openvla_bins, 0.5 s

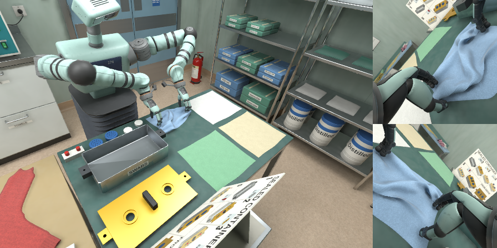R -159 -22 1019, -5 76 64, 64 52 -56, 56, tips 13 5 105, 18 73 105, 3 73 105. L -18 -92 1116, -6 77 64, -64 -52 56, 41, tips 13 -13 104, 17 -66 105, 4 -67 105. Base. Camera 1517, 6 -76 -65

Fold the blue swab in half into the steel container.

128 128 128 128 128 128 176 128 128 128 128 128 128 128 128 128 128 129 129 128 128 128 102 128 124 128 128 132 128 128 132 128 128 128 128
